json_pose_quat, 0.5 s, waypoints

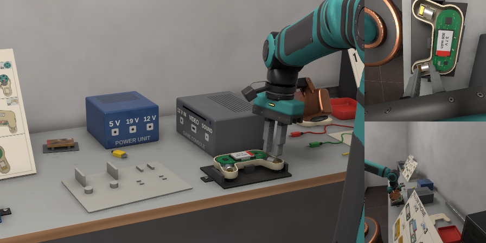R 480 -102 59, -3 9 -100, 95 31 0, 21. Camera -591 572 542, 87 -37 -32, -39 -92 1
{"arm": {"position": [0.480, -0.102, 0.059], "rotation": [0.038, -0.588, -0.808, -0.030], "gripper": 0.021}}

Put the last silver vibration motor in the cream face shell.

{"arm": {"position": [0.481, -0.103, 0.047], "rotation": [0.057, -0.585, -0.808, -0.040]}}
